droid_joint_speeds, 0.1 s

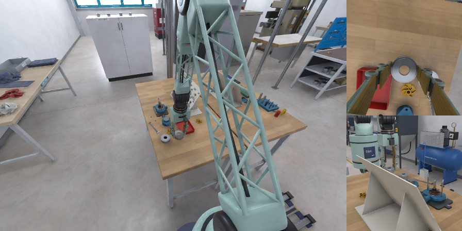R joints 7 45 122 1 12 -9, 667 -81 87, 1 0 -100, 0 100 0, 74. Torso joints 281. Camera 59 182 858, 70 -25 -66, -34 -94 0

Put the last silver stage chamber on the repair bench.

[0.01, 0.27, 0.03, 0.01, -0.29, -0.02, 0.64, 0.000]
